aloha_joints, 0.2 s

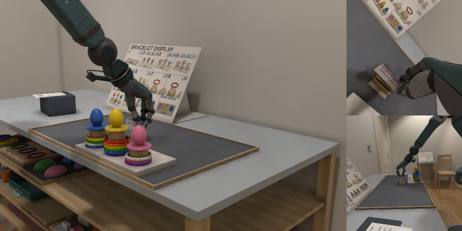R joints -30 26 115 2 -12, 533 277 867, 8 -10 -99, 77 63 0, 0, tips 15 41 125, 23 54 125, 7 54 125. Torso joints 551. Base. Camera 551 -781 1135, 7 97 -23, 100 -7 0
[-0.516, 0.447, 2.003, 0.037, -0.214, 0.00, 0.015, 0.041, 0.125, 0.023, 0.054, 0.125, 0.007, 0.054, 0.125, 0.551, 0.000, 0.000, 0.000]

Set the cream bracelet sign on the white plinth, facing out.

[-0.508, 0.443, 1.973, 0.106, -0.140, 0.00, 0.016, 0.055, 0.120, 0.023, 0.049, 0.123, 0.006, 0.047, 0.122, 0.551, 0.000, 0.000, 0.000]
